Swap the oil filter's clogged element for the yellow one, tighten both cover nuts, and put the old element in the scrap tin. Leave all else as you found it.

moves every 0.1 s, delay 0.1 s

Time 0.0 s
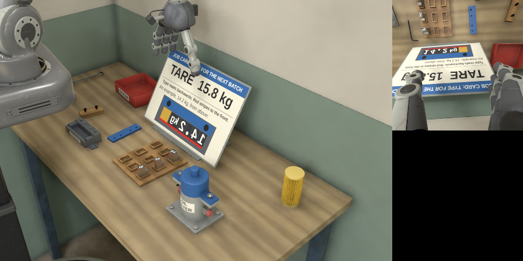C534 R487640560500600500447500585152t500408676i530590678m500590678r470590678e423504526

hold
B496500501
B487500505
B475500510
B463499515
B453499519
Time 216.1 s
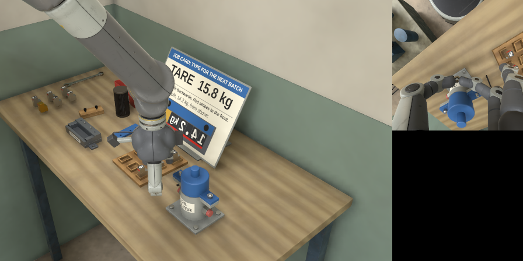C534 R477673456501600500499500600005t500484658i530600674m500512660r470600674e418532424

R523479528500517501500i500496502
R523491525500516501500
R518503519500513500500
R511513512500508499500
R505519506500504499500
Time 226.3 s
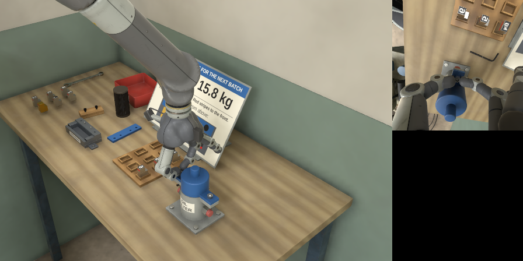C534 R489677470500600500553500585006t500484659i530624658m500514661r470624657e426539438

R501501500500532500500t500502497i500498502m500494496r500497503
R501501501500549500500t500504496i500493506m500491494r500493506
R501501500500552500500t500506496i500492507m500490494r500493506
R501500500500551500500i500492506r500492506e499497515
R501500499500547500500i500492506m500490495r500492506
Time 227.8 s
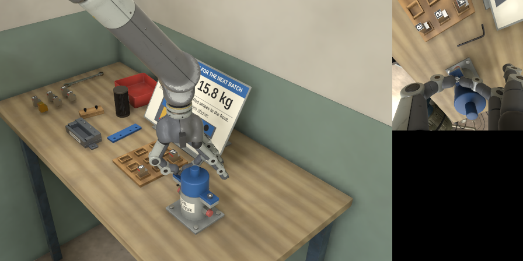C534 R489678470500600500597500522007t500483658i530607670m500513660r470608670e426537445

R499500500500449500500t500506500i500517487m500495500r500517487
R499499500500449500500t500506500m500495500
R499500500500457500500t500506500m500495500
R500501500500493500500t500501498m500498498r500504496e501502495
R500501500500532500500t500502497i500499501m500495496r500499501
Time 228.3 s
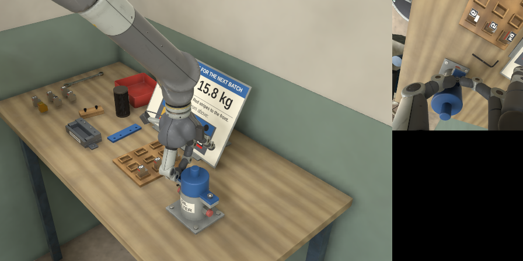C534 R489677470500600500546500589006t500484659i530622659m500513661r470622659e426539437

R501501501500549500500i500496503r500495504
R501500500500551500500i500495505m500494497r500493506
R501500500500551500500t500504498i500495504r500493505
R501500500500547500500t500503499i500495504m500495498r500495504
R501500500500529500500t500501499i500500501m500498499r500501499
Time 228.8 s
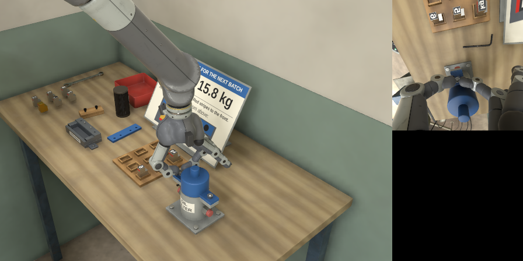C534 R489678470500600500594500533006t500484658i530619662m500513660r470617663e426537445

R500500500500506500500t500499500i500503497m500501500r500505496e500500499
R500500500500479500500t500498500m500503500
R499500500500458500500t500497500i500503498
R499500500500450500500i500503498
R499500500500449500500t500505500i500508493m500496500r500505496
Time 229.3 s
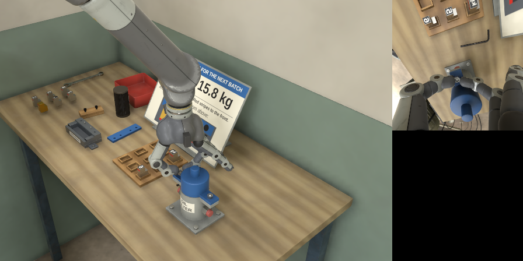C534 R489678470500600500592500540009t500482658i530617664m500515660r470620661e426538443

R499500500500449500500
R499500500500456500500m500495500e501506484
R500500500500493500500t500501499i500501499m500498499
R501501500500533500500t500503497i500498502m500495497r500497502
R501501500500549500500t500505496i500493506m500491494r500493506
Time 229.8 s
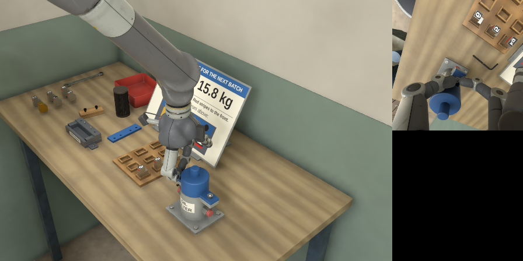C534 R489677470500600500544500590005t500485659i530624657m500513661r470625657e426540437

R501501500500551500500i500493506r500493506
R501500500500551500500t500506497i500492506m500490495r500492506
R501500500500547500500t500505497m500493496r500495504e498496514
R501500500500529500500t500502499i500501499m500497499r500501499
R500500499500506500500t500499500i500505496m500501500r500505496
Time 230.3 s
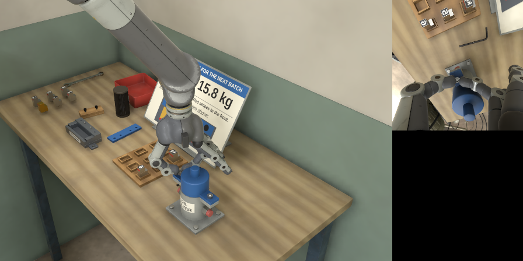C534 R489678470500600500599500516006t500484658i530615665m500513660r470615665e426537446

R500500500500479500500t500498500i500505496m500502500r500505496
R499500500500458500500t500497500m500504500
R499500500500450500500t500497500m500503500
R499500500500449499500t500505500i500505496m500495500r500505496
R499500500500450500500i500505496m500495500e502506482
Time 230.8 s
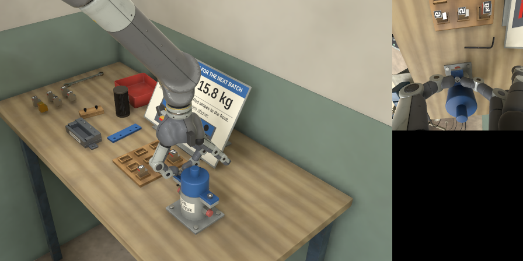C534 R489678470500600500582500558011t500482658i530620661m500516660r470620661e426538442

R499500500500457500500m500495500
R500501500500493500500t500501499m500498499
R501501500500532500500t500503497i500498502m500494496r500498502
R501501501500549500500i500494505r500494505
R501501500500551500500i500494505m500495497r500493506
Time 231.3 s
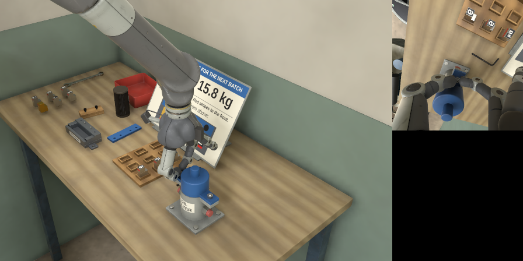C534 R489678470500600500559500581006t500484658i530624657m500513660r470625657e426539438

R501500500500551500500i500494505m500494497r500494505e499497515
R501500500500547500500t500504498i500493505r500493505
R501500499500529500500i500492506m500493496r500494505
Rt500505497i500493505m500492496r500493505
Rt500506497i500492505m500491496r500493505
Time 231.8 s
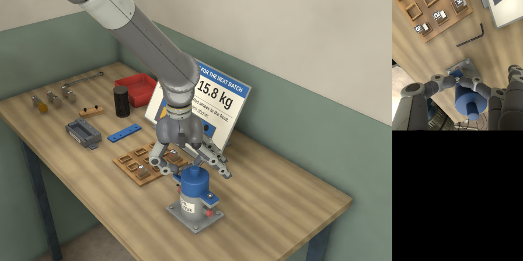C534 R489678470500600500600500509006t500484658i530614666m500513660r470614666e426537446

hold
Rt500505497m500493496
R500500500500500500500t500502499i500502499m500498499r500502499
R500500500500497500500t500499500i500504498m500501500r500503498
R500500500500478500500t500498500m500503500
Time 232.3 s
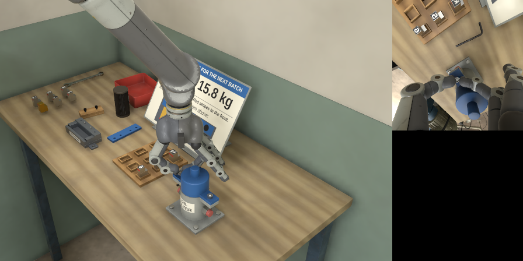C534 R489678470500600500600500508005t500484658i530607670m500513660r470608670e425537446

R499501500500458500500t500496500m500504500r500501499
R499501499500450500500t500497500r500504497
R499500500500449500500t500506500i500514488m500495500r500517486
R499499500500450500500t500506500m500495500
R499500500500457500500t500506500m500495500e502506484
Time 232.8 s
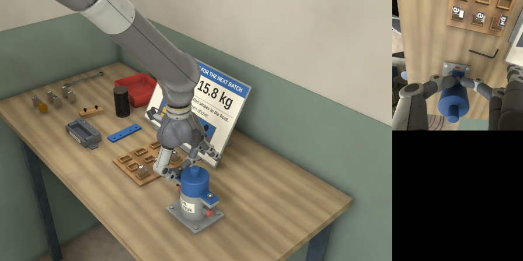C534 R489678470500600500561500579007t500484659i530617663m500514660r470614666e426539440

R500501500500493500500t500501498i500505496m500498498r500508493
R501501500500532500500t500502497i500498502m500495496r500504497
R501501501500549500500i500496504r500500499
R501500500500551500500t500503498i500493506m500494497r500498502
R501500500500551500500t500504498i500492506r500494504
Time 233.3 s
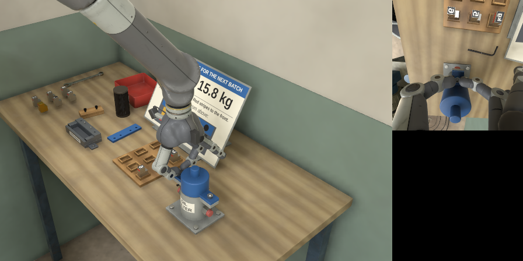C534 R489678470500600500580500560006t500484658i530621660m500513660r470620661e426539440

R501500500500547500500t500503498i500495504m500495498r500494504e499497514
R501500500500529500500t500501499i500502499m500498499r500499500
R500500500500506500500t500499500i500505496m500501500r500505497
R500500500500479500500t500498500m500503500
R499500500500458500500t500497500i500503497
